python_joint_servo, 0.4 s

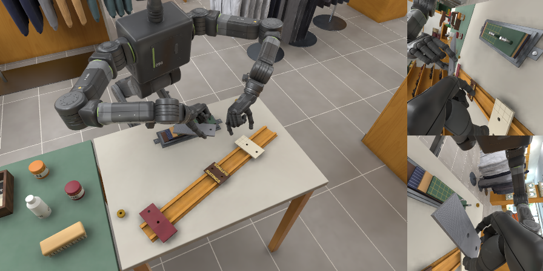R joints 105 48 -85 94 131 -68 -106, 518 -115 138, 42 38 -82, -70 72 -3, 33, tips 15 14 124, 15 79 125, 6 45 63, -10 42 56, -22 42 51. L joints 103 34 -90 92 107 -47 -67, 573 17 90, 49 -15 -86, 31 95 1, 45, tips 15 -6 125, 15 -87 125, 7 -44 74, -10 -40 66, -21 -39 59. Torso joints 176. Base. Camera 1026 -527 872, -50 40 -76, 63 78 0
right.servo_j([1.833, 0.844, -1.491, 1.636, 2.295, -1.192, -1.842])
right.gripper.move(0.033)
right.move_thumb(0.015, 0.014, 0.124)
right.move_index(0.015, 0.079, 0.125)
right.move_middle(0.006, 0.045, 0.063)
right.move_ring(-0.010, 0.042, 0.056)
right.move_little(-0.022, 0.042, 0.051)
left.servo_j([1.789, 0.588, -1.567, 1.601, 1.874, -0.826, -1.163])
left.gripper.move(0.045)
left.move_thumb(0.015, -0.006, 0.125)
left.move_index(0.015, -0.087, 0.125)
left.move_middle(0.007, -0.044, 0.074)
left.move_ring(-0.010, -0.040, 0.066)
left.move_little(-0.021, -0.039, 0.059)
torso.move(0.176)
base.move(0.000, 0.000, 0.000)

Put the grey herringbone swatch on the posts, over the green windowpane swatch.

right.servo_j([1.831, 0.738, -1.467, 1.714, 2.357, -1.302, -1.889])
right.gripper.move(0.018)
right.move_thumb(0.016, 0.036, 0.120)
right.move_index(0.017, 0.056, 0.120)
right.move_ring(-0.011, 0.042, 0.056)
right.move_little(-0.021, 0.042, 0.051)
left.servo_j([1.842, 0.561, -1.728, 1.597, 1.596, -0.640, -0.727])
left.gripper.move(0.044)
torso.move(0.177)
